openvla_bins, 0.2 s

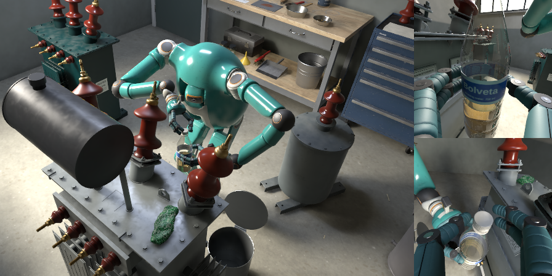R -96 -37 1533, 38 85 -38, -80 9 -59, 34, tips 0 -27 146, 12 22 146, -12 26 147. L -99 68 1616, -98 -17 11, 19 -63 75, 59, tips 0 40 145, 12 -36 146, -12 -36 146. Camera 1996, 6 -76 -65

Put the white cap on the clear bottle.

128 128 128 128 128 128 93 128 128 128 128 128 128 128 128 127 128 128 128 128 128 128 89 128 128 128 128 128 128 128 128 128
